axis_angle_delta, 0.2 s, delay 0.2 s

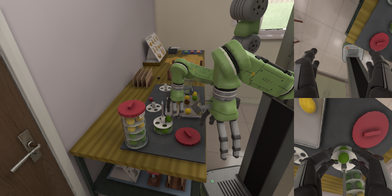R 449 -125 107, 13 0 -99, -5 100 0, 46, tips 18 -31 146, 18 31 147, -18 31 147, -18 -32 147. L 402 222 246, 0 0 -100, 0 -100 0, 126, tips 18 74 147, 18 -74 147, -18 -74 147, -18 74 147. Base. Camera 646 591 632, -7 -87 -50, -99 13 -8

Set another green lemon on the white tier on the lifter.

right position: -3.0 -2.3 1.7; rotation: 0.27 0.14 -0.95 4.3; gripper: 4.6; thumb: 0.0 0.0 0.1; index: 0.0 0.0 0.0; middle: 0.0 0.1 0.0; ring: 0.0 0.0 0.0
left position: 0.0 0.0 0.0; rotation: 0.11 -0.99 0.00 0.1
base: 0.0 0.0 0.0
